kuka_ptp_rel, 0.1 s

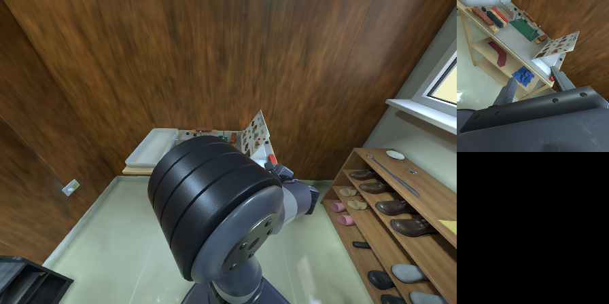R joints 99 -1 126 77 55 17, 189 -328 1121, 73 -49 -48, -7 -75 66, 73. Torso joints 526. Base. Camera -1 90 1565, 54 -58 -61, -73 -68 0

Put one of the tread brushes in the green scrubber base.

PTP_REL {A1 -6.66, A2 -0.90, A3 0.07, A4 -2.57, A5 -6.82, A6 -0.50}
